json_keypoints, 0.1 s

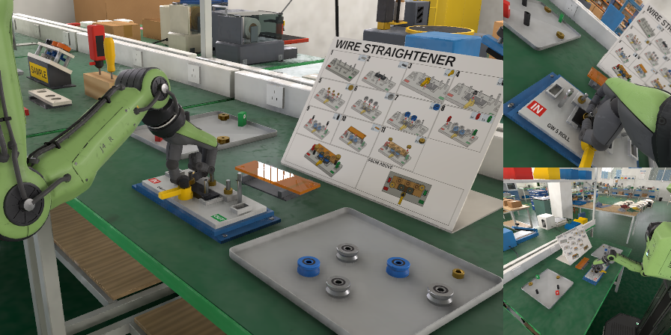R 411 -208 33, 0 0 -100, 98 -18 0, 4, tips 17 33 106, 18 59 108, 7 45 63, -10 43 56. Base. Camera -303 -836 423, 77 53 -35, 57 -82 1
{"arm": {"points": [411.4, -207.5, 153.2, 399.2, -205.9, 33.3, 422.4, -210.2, 33.2], "thumb": [17.2, 33.2, 106.3], "index": [18.4, 59.0, 108.1], "middle": [6.6, 44.6, 62.9], "ring": [-9.9, 43.2, 55.9]}, "base": [0.0, 0.0, 0.000]}

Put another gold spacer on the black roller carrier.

{"arm": {"points": [411.4, -207.6, 154.1, 398.1, -205.8, 34.2, 423.6, -210.5, 34.1], "thumb": [17.2, 31.2, 106.3], "index": [18.4, 61.0, 108.1], "middle": [6.6, 44.6, 62.8], "ring": [-9.9, 43.3, 55.9]}, "base": [-0.1, 0.0, 0.000]}
